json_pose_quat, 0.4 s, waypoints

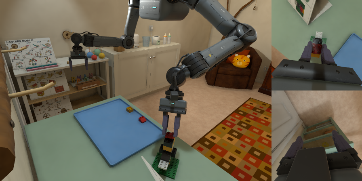R 497 -248 943, 5 5 -100, -100 2 -5, 94. L 323 588 939, 33 40 -86, 63 -77 -12, 31. Base. Camera 670 964 1357, -42 -79 -45, -89 45 2
{"right": {"position": [0.497, -0.248, 0.943], "rotation": [0.035, -0.700, 0.713, 0.000], "gripper": 0.094}, "left": {"position": [0.323, 0.588, 0.939], "rotation": [0.143, -0.912, -0.309, -0.227], "gripper": 0.031}, "base": [0.000, 0.000, 0.000]}

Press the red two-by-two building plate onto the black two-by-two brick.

{"right": {"position": [0.497, -0.247, 0.943]}, "left": {"position": [0.323, 0.591, 0.934], "rotation": [0.099, -0.920, -0.318, -0.208], "gripper": 0.017}}
